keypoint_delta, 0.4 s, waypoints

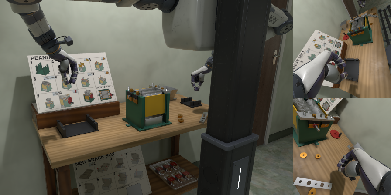R 291 321 1315, 0 100 0, -83 0 56, 0, tips 15 42 124, 24 51 125, 6 51 125, -10 41 60, -21 40 54. L -320 212 974, 0 100 0, -38 0 -92, 17, tips 15 -31 124, 24 -63 126, 7 -63 125, -10 -40 66, -21 -39 60. Base. Camera 1261, 0 28 96, 100 -1 0

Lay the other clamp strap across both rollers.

R566537528498499493506499502t500503498i499498499m500498499r500500500l500500500 L500500500502500504498500496t500499500m500500500r500500500l500500500
